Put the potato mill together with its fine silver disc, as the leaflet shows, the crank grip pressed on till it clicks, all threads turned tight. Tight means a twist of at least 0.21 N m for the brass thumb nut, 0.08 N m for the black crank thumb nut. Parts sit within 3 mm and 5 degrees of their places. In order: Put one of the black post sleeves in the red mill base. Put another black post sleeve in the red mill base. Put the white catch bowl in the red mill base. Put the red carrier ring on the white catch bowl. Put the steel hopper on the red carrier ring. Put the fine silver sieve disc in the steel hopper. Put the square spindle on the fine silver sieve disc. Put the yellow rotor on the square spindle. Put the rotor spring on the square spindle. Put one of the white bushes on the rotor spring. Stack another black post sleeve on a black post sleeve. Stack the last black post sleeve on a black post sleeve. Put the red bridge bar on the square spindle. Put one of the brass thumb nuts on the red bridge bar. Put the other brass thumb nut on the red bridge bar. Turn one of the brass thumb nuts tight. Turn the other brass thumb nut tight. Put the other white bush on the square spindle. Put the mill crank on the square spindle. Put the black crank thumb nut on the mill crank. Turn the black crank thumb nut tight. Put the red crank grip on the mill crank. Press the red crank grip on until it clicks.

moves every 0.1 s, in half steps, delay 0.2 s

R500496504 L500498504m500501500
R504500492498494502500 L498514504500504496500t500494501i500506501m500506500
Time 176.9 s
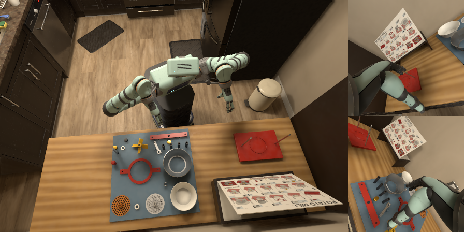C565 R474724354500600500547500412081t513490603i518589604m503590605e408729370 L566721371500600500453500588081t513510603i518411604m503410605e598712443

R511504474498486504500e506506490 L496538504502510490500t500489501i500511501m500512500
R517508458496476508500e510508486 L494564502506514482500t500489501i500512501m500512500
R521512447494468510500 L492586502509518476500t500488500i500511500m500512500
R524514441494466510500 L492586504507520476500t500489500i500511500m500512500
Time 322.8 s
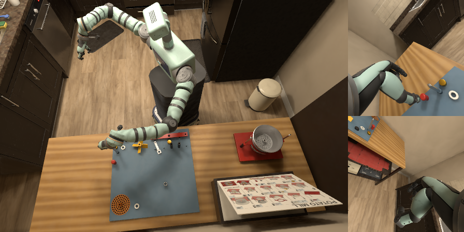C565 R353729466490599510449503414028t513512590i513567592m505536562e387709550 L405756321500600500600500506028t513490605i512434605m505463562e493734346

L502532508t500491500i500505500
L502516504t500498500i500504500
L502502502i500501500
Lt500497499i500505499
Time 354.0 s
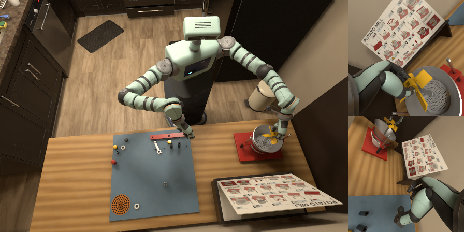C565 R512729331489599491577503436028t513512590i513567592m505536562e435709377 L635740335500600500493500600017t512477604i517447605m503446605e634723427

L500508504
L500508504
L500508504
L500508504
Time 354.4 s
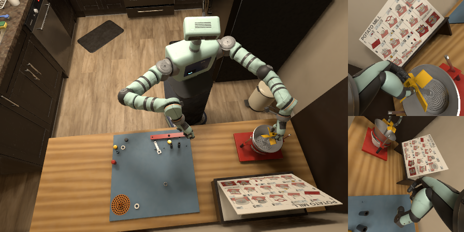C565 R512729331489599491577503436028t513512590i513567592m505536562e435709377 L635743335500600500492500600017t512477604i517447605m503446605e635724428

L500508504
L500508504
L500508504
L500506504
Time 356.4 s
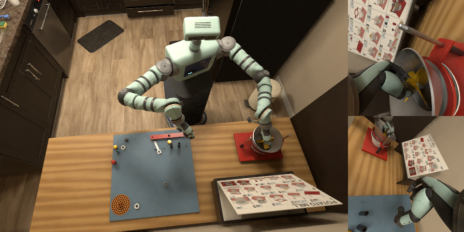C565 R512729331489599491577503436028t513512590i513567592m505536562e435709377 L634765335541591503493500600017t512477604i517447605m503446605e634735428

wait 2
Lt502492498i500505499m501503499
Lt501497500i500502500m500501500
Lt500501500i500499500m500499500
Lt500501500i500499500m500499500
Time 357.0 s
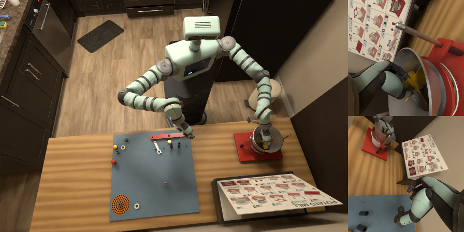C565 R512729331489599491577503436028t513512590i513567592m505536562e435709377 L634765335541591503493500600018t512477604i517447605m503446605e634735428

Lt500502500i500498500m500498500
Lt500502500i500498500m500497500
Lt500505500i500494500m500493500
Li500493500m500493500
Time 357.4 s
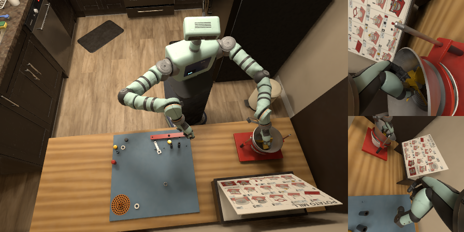C565 R512730330489599492577503436028t513512590i513567592m505536562e435709377 L634765335541591503493500600022t512479604i517445605m503445605e634735428

L502496504t501504500
hold
hold
Li500499500
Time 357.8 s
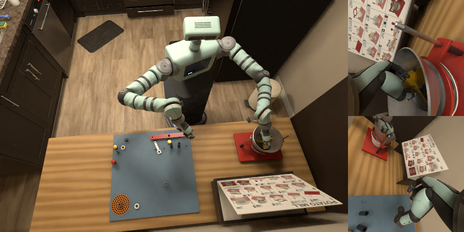C565 R512729331489599491577503436028t513512590i513567592m505536562e435709377 L634765335541591503493500600034t512484604i517438605m503437605e634735428

L498494502
L492480502
L486464504
L484452504
L484442502
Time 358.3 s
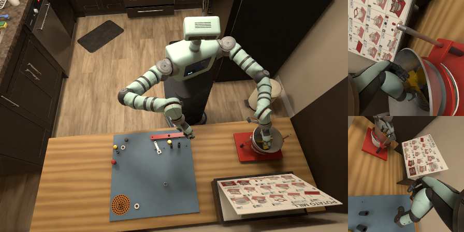C565 R512729330489599491577503436028t513512590i513567592m505536562e435709377 L633762335541591503493500600035t513484604i517437605m503437605e634733427

L488432502e488458490
L494424502e488454492
L500432504
L502450504
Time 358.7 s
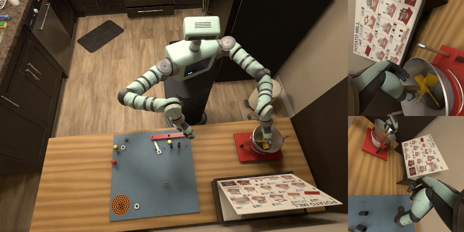C565 R512729330489599491577503436028t513512590i513567592m505536562e435709377 L630750334541591503493500600035t513484604i517437605m503437605e632725425

L502470504
hold
hold
hold
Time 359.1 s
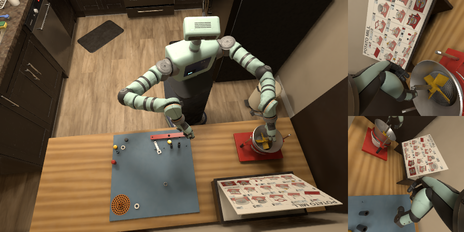C565 R512729331489599491577503436028t513512590i513567592m505536562e435709377 L630741335540591503493500600035t513484604i517437605m503437605e631721425

B501497498
B502489492
B504477483
B505464474
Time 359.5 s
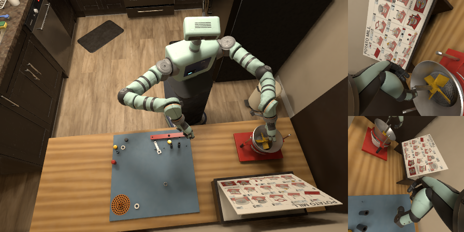C565 R510729330488599491576503435028t513512590i513567592m505536562e432709376 L628741333540592502494500600035t513484604i517437605m503437605e629721422

B507454466
B508446460
B508441455
B508439453
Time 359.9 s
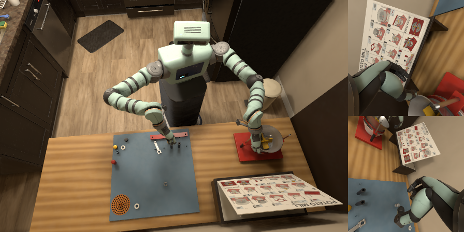C565 R478730321488599493569503428028t513512590i513567592m505536562e406709376 L596741312541591499504500600035t513484604i517437605m503437605e606721402

B509439454
B508440455
B507446459
B507453465
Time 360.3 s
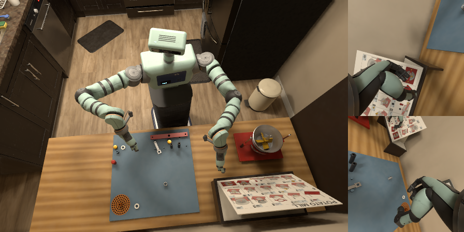C565 R433730315487599495558503419028t513512590i513567592m505536562e370709379 L549741289540591493518500598035t513484604i517437605m503437605e572721377

B506463472
B504474480
B502486489
hold
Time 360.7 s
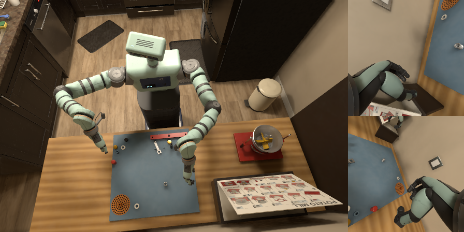C565 R403730314487599496551503414028t513512590i513567592m505536562e348709383 L516741278540591490526500596035t513484604i517437605m503437605e549721364

hold
hold
hold
hold
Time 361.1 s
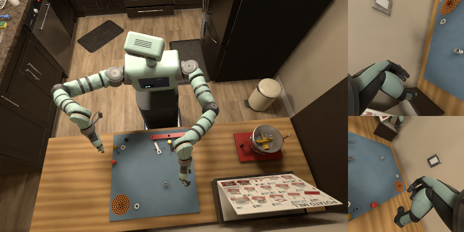C565 R404729315486599496550503414028t513512590i513567592m505536562e346709384 L517741279539591489527500596035t513484604i517437605m503437605e547721363

hold
hold
hold
hold
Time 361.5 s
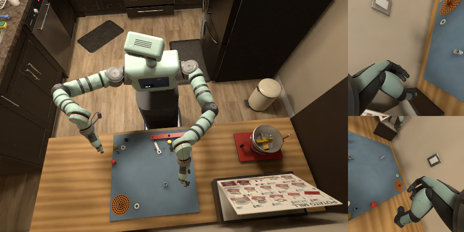C565 R402730315487599496550503414028t513512590i513567592m505536562e346709384 L515741278539591489527500596035t513484604i517437605m503437605e547721363

hold
L486516502500496506500t500499500i500501500m500501500
L472536499502494512500
L460554497504490516500
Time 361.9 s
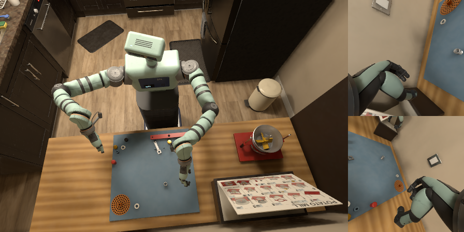C565 R403729315486599496550503414028t513512590i513567592m505536562e346709384 L513744278537593490525500597034t513484604i517437605m503438605e546722363

L450566495503488520500
L446572495501488522500
L446574495501488524500
L444574495503486524500
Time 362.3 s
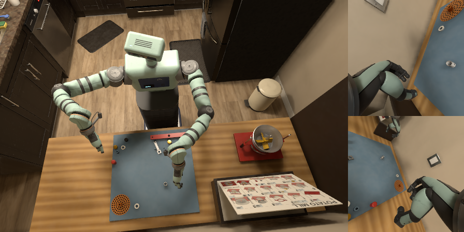C565 R403730315486599496550503414028t513512590i513567592m505536562e346709384 L503757277525597495518501598033t513484604i517438605m503438605e540729361

L444574497503486524500
L446572497501488522500
L452570497501488520500
L466556497502492516500
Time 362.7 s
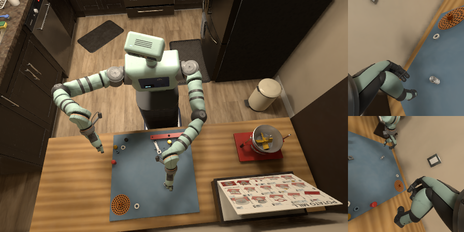C565 R403730315486599496550503414028t513512590i513567592m505536562e346709384 L490775275508600499507500600033t513484604i517438605m503438605e531738360

L484540502500496510500
L494520504
hold
hold
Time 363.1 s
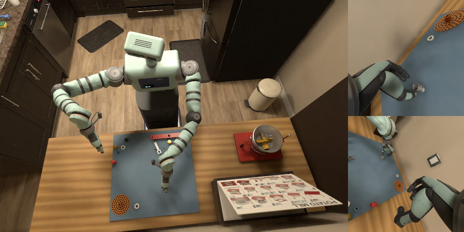C565 R403729315486599496550503414028t513512590i513567592m505536562e346709384 L484785274500600500503500600033t513484604i517438605m503438605e526742361

hold
L504514504
L504530506
L504534506
L502528504
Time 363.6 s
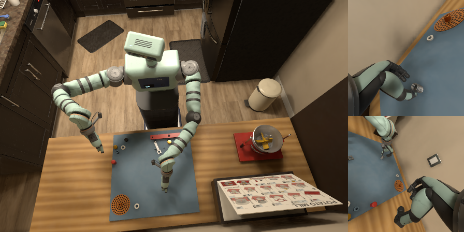C565 R403729315486599496550503414028t513512590i513567592m505536562e346709384 L485787274500600500503500600033t513484604i517438605m503438605e526744361

L502516504
hold
hold
hold
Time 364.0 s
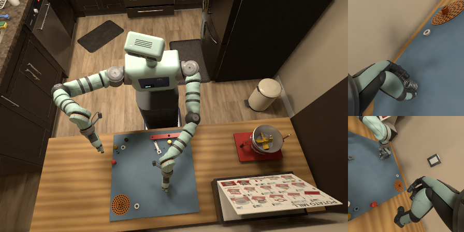C565 R403730315486599496550503414028t513512590i513567592m505536562e346709384 L485793274500600500503500600033t513484604i517438605m503438605e525746362

Lt500497500i500503500m500503500
Lt500495500i500505500m500505500
Lm500505500
Lt500496500i500505500m500505500
Lt500496500i500505500m500505500
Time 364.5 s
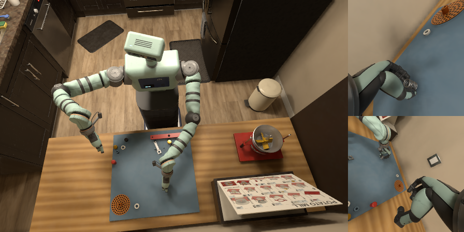C565 R403730315486599496550503414028t513512590i513567592m505536562e346709384 L485793274500600500503500600025t513480604i517442605m503442605e525746362

Lt500496500i500505500m500505500
Lt500496500i500505500m500505500
Lt500501500i500501500m500505500
Lt500501500m500505500
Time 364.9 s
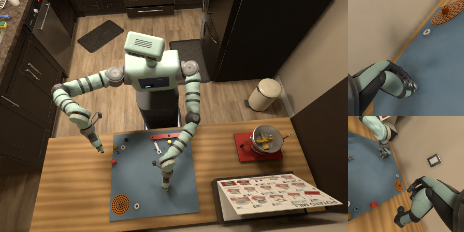C565 R403730315486599496550503414028t513512590i513567592m505536562e346709384 L485793274500600500503500600017t513476605i517447606m503448605e525746362

Lt500497499i500502499m500501499
Lt500491498i500505499
Lt500492498i500504499
L502494504t500494499
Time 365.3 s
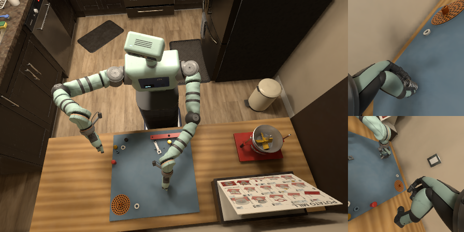C565 R403730315486599496550503414028t513512590i513567592m505536562e346709384 L485793274500600500503500600015t513476604i517448605m503449605e525746362

L502478504m501502499
L504460506i500504499
L516450510t501494499e520478493
L532446517
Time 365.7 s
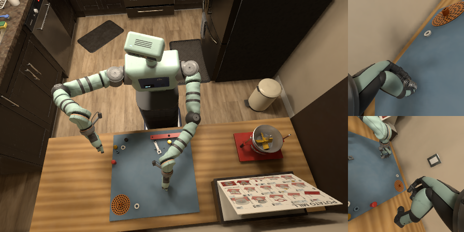C565 R403730315486599496550503414028t513512590i513567592m505536562e346709384 L485787275500600500503500600015t512476605i518448605m504449605e527745361

L559452528i500504499
L583462536502498500500t501493498i500505498
L595468540t501492498
L597466541502498500500
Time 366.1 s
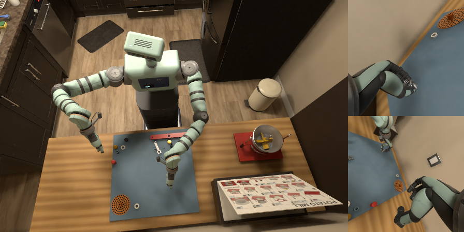C565 R403729315487599496550503414028t513512590i513567592m505536562e346709384 L499778281500600500502500600015t513476605i518448605m504449605e542743363

L595466540500498500500i499505499
L595466540500498500500e581486538
L597468541502498500500
L595468540502498500500
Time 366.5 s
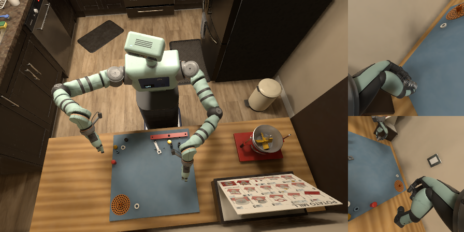C565 R403729315487599496550503414028t513512590i513567592m505536562e346709384 L517772288500600499501501600015t513476605i518448605m504449605e562741371

L595468540502498500500
L595466540
L595466540500498500500
L595468540
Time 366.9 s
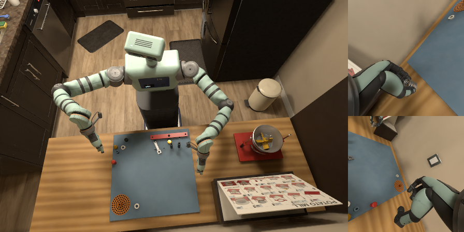C565 R403729315486599496550503414028t513512590i513567592m505536562e346709384 L538766296500600500500500600015t513476605i518448605m504449605e577737382

L595468538502498500500
L593466538502496500500
L591466538
L593468540
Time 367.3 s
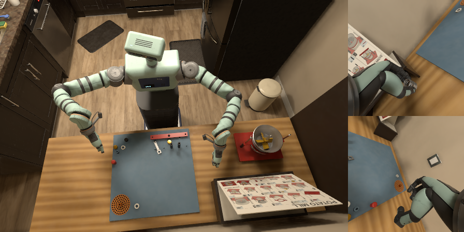C565 R403729315486599496550503414028t513512590i513567592m505536562e346709384 L559759305500600500498500600015t513476605i518448605m504449605e588733394

L593468540500498500500
L591466540t502493498
L591466540500498500500
L593466538
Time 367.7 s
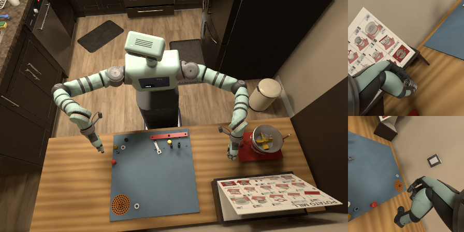C565 R403729315486599496550503414028t513512590i513567592m505536562e346709384 L580752313499600500497500600014t513476604i518448605m504449605e595727407

L591466538502498498500
L591468538502496498500
L591468538
L591466540500498500500
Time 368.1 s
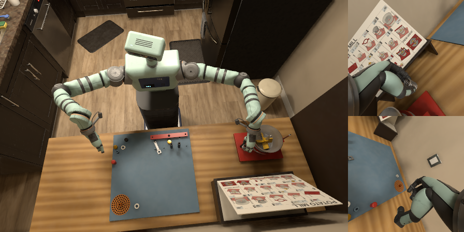C565 R403729315486599496550503414028t513512590i513567592m505536562e346709384 L603745322500600500495500600014t514476604i518448606m504449605e597722415

L591466540
L591466540500498498500
L589468538500496498500
L583470536
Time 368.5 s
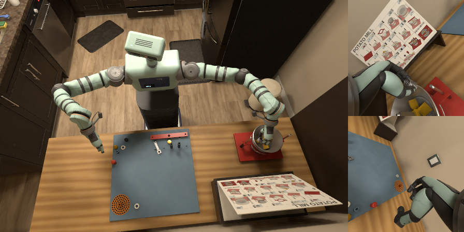C565 R403729315486599496550503414028t513512590i513567592m505536562e346709384 L621739330499600500494500600014t514476604i518448606m504449605e598719418

L559488528
L534506517
L514506508
L502500504
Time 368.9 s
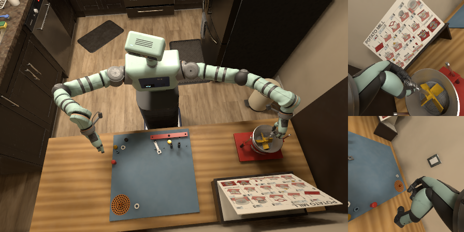C565 R403729315486599496550503414028t513512590i513567592m505536562e346709384 L635737336499600500493500600014t514476604i518448606m504449605e597719415

hold
hold
hold
hold
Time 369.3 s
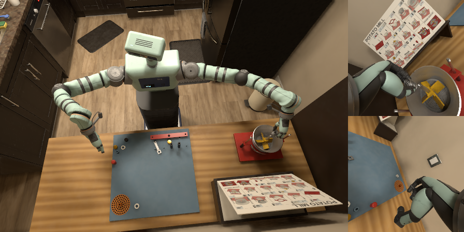C565 R403729315486599496550503414028t513512590i513567592m505536562e346709384 L636737336500600500492500600014t514476604i518448606m504449605e597719415

L496496502
L494496500
L494496502
hold
hold
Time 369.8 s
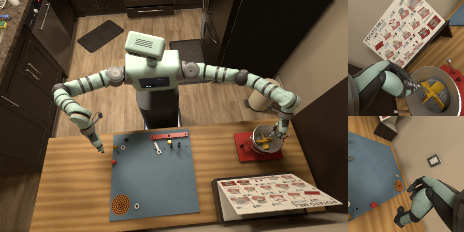C565 R403729315486599496550503414028t513512590i513567592m505536562e346709384 L635737336500600500492500600014t514476604i518448606m504449605e597719415

L498496502
hold
L494504500t500493499i500506498m500502500
L490510498
L492510500
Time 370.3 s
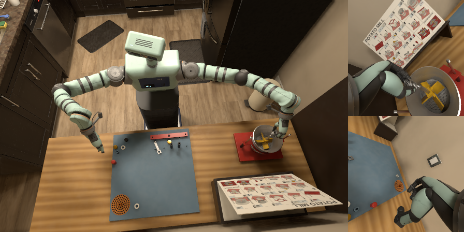C565 R403729315486599496550503414028t513512590i513567592m505536562e346709384 L635737335500600500492500600014t514476604i518448606m504449605e597719415

L496510502
L498512502
L500516502
L500524504
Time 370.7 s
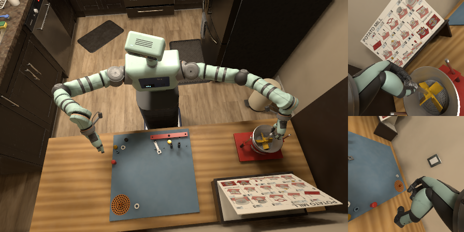C565 R403729315486599496550503414028t513512590i513567592m505536562e346709384 L634741335500600500492500600014t513476605i518448605m504449606e598720416

L500532504
L502536504
L502538504
L500538504
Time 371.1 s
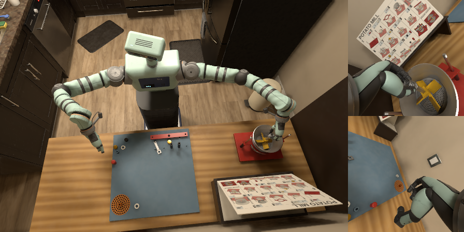C565 R403729315486599496550503414028t513512590i513567592m505536562e346709384 L634747335500600500492500600014t513476605i518448605m504449606e598723418

L500536504
L500528504
L500520504
L498510504
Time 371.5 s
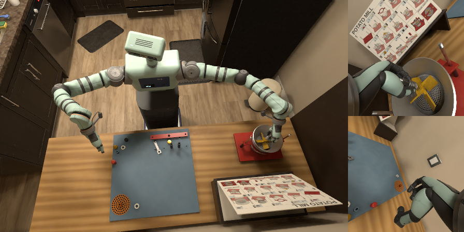C565 R403729315486599496550503414028t513512590i513567592m505536562e346709384 L635757335500600500492500600014t513476605i518448605m504449606e599726420

hold
hold
hold
hold
